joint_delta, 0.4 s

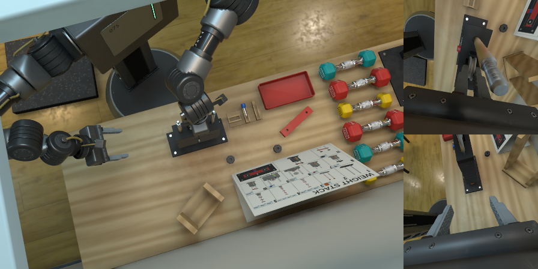R joints 134 77 -110 140 -55 22 -78, 389 -274 286, 26 59 -77, 91 -41 0, 72. L joints 127 -9 -114 84 -63 39 71, 493 -47 267, 1 0 -100, 91 -41 1, 11. Torso joints 697. Base. Camera 675 -189 1311, -14 12 -98, 65 76 0

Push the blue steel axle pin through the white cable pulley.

R500500500500500500501500 L499500500501500498501517 B500500500
